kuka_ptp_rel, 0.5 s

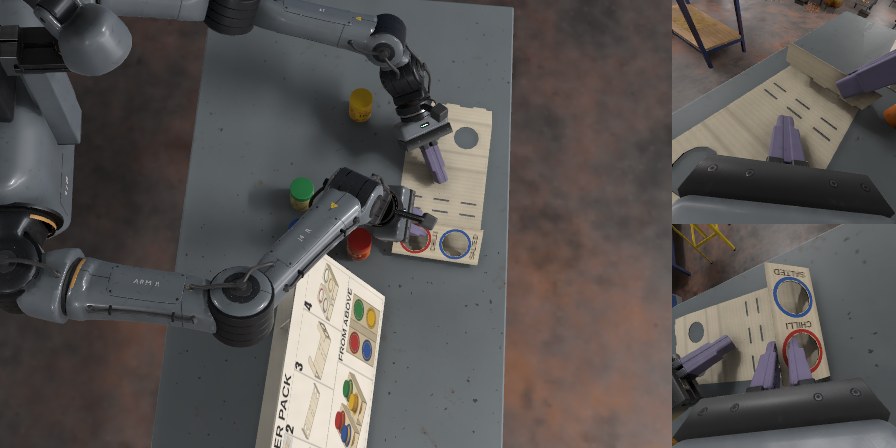R joints 92 16 -110 73 -50 -16 -20, 686 -67 45, 52 9 -85, -18 -96 -21, 17. L joints 67 11 -65 29 -49 21 -149, 736 40 20, 34 -76 -55, -91 -40 -1, 0. Torso joints 355. Base. Camera 461 -774 1965, 4 35 -94, 100 -4 2

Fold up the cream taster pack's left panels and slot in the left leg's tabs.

R: PTP_REL {A1 0.40, A2 -15.38, A3 -2.34, A4 -16.58, A5 -11.21, A6 2.92, A7 -1.65}
R: GRIP(11.6)
L: PTP_REL {A1 -0.13, A2 -0.13, A3 0.14, A4 0.14, A5 0.13, A6 -0.18, A7 0.09}
L: GRIP(0.4)
SET_base({forward 0.0, left 0.2, turn_left 0.04})
